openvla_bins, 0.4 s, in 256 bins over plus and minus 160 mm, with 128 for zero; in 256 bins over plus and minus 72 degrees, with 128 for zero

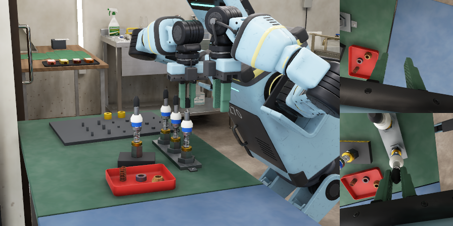R 51 -28 1436, 0 97 26, 97 -7 25, 16. L 128 -20 1215, -1 97 25, 34 24 -91, 32. Base. Camera 531, 1 -97 -25

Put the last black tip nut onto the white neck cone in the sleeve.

128 134 130 128 128 128 0 128 128 128 128 128 128 74 128 128 128
